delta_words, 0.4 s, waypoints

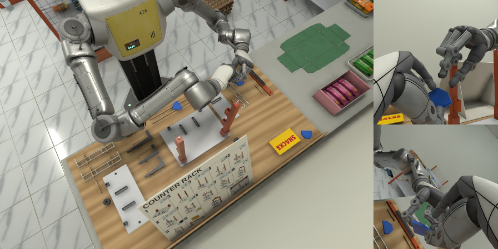R 163 695 485, 50 82 27, 41 -50 77, 14, tips 15 29 134, 16 71 135, 7 47 80, -11 43 71. L 185 733 502, -41 50 -76, -41 65 64, 19, tips 16 -26 122, 18 -74 124, 7 -48 68, -11 -46 61. Base. Camera 1701, -2 92 38, 100 2 0

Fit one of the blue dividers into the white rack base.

R right 18 down 29 away 11 tipaway 2 ccw 1 tipright 4 open 1t499500500i499500500m500500500r500500500 L right 0 close 15t500494499i501506498m500500500r500500500 B500500500
